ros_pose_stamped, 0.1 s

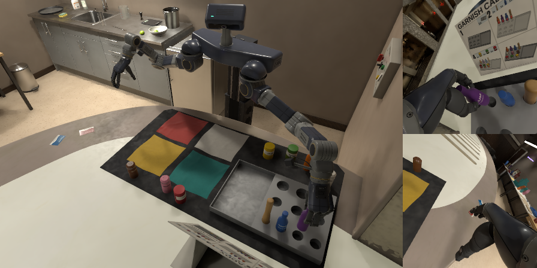R 419 -420 260, 0 0 -100, 100 0 0, 96, tips 15 -12 123, 21 106 124, 4 106 125, -13 107 122, -28 104 102. L 451 724 184, 0 0 -100, -82 -57 0, 30, tips 15 -22 124, 24 -68 126, 6 -67 125, -10 -42 56, -22 -42 51. Base. Camera 1011 797 989, -51 -53 -67, -69 72 -4
right_pose: {position: {x: 0.4189, y: -0.4197, z: 0.2596}, orientation: {x: 0.707, y: 0.708, z: 0.000, w: 0.000}}
right_gripper: {position: 0.0960}
right_thumb: {thumb_x: 0.0149, thumb_y: -0.0120, thumb_z: 0.1231}
right_index: {index_x: 0.0211, index_y: 0.1057, index_z: 0.1242}
right_middle: {middle_x: 0.0039, middle_y: 0.1063, middle_z: 0.1253}
right_ring: {ring_x: -0.0125, ring_y: 0.1067, ring_z: 0.1216}
right_little: {little_x: -0.0281, little_y: 0.1044, little_z: 0.1022}
left_pose: {position: {x: 0.4512, y: 0.7237, z: 0.1840}, orientation: {x: 0.887, y: -0.462, z: -0.001, w: 0.001}}
left_gripper: {position: 0.0303}
left_thumb: {thumb_x: 0.0151, thumb_y: -0.0222, thumb_z: 0.1244}
left_index: {index_x: 0.0240, index_y: -0.0681, index_z: 0.1256}
left_middle: {middle_x: 0.0061, middle_y: -0.0670, middle_z: 0.1250}
left_ring: {ring_x: -0.0104, ring_y: -0.0422, ring_z: 0.0562}
left_little: {little_x: -0.0221, little_y: -0.0423, little_z: 0.0508}
base: {forward: 0.0000, left: 0.0000, turn_left: 0.000}

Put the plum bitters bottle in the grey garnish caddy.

right_pose: {position: {x: 0.4190, y: -0.4200, z: 0.2596}, orientation: {x: 0.707, y: 0.708, z: 0.000, w: 0.000}}
left_pose: {position: {x: 0.4515, y: 0.7233, z: 0.1511}, orientation: {x: 0.887, y: -0.462, z: 0.000, w: 0.000}}
left_gripper: {position: 0.0155}
left_thumb: {thumb_x: 0.0171, thumb_y: -0.0433, thumb_z: 0.1193}
left_index: {index_x: 0.0222, index_y: -0.0555, index_z: 0.1218}
left_middle: {middle_x: 0.0058, middle_y: -0.0576, middle_z: 0.1213}
left_ring: {ring_x: -0.0102, ring_y: -0.0421, ring_z: 0.0565}
left_little: {little_x: -0.0215, little_y: -0.0418, little_z: 0.0511}
base: {forward: -0.0002, left: 0.0000, turn_left: 0.000}
